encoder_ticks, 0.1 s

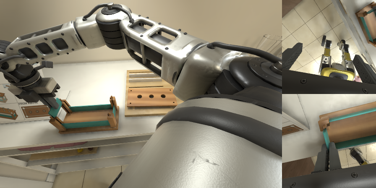R joints 94 11 -103 70 -82 81 102, 515 -30 981, 0 0 -100, -70 -71 0, 4. L joints 145 40 -112 101 132 -98 56, 365 171 1254, 0 0 -100, 0 -100 0, 110. Torso joints 462. Base. Head -49 48. Camera 91 -60 1333, 44 -51 -74, -76 -65 0
3123,2172,881,2841,1117,2966,3210,4,3695,2500,774,3195,3555,930,2687,110,462,0,0,2048,1489,2595

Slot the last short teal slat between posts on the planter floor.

3109,2170,875,2837,1108,2953,3210,0,3694,2499,774,3194,3555,930,2687,110,461,0,0,2048,1488,2595
